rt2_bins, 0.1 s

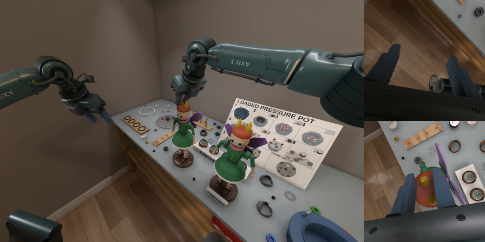R 562 126 1087, 36 36 -86, 71 -71 0, 25. L 438 419 1029, 32 -1 -95, 0 -100 1, 67. Base. Camera 116 20 1286, 82 19 -54, 22 -97 0

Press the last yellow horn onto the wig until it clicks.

0 128 128 128 128 128 128 196 128 128 128 128 128 128 99 128 128 128
